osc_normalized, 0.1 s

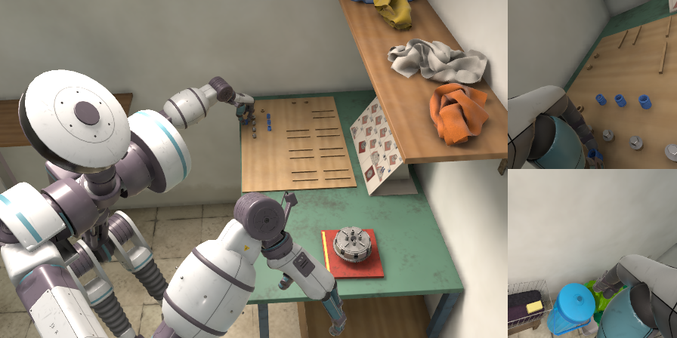R 687 100 458, 0 1 -100, 100 0 0, 119, tips 21 -14 152, 30 130 154, 6 130 155. L -227 871 36, 0 0 -100, -3 -100 0, 1, tips 22 -43 153, 24 -74 155, 9 -54 88. Base. Camera 959 -336 1351, -50 52 -69, 75 66 -4

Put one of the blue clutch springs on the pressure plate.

[0.000, 0.000, 0.000, 0.000, 0.000, 0.000, -1.00, 0.000, 0.000, 0.000, 0.000, 0.000, 0.000, 0.000, 0.000, 0.000, 0.000, 0.000, 0.012, 0.000, 0.000, 0.000, 1.00, 0.000, 0.000, 0.000, 0.000, 0.000, 0.000, 0.000, -0.001, -0.008, 0.000, 0.000, 0.000]
